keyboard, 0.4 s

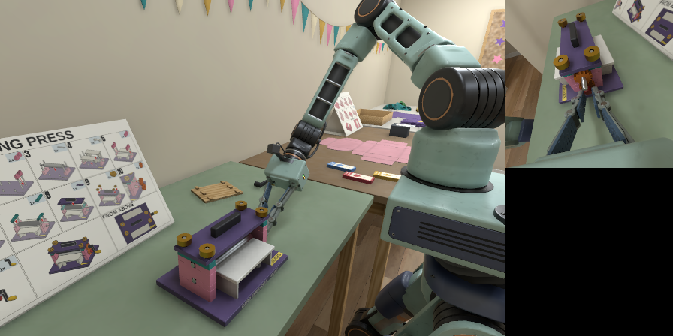R 32 353 610, -43 64 -64, -83 0 56, 17. Base. Camera 1203, 1 33 95, 100 -3 0

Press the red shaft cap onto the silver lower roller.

> f1 z15
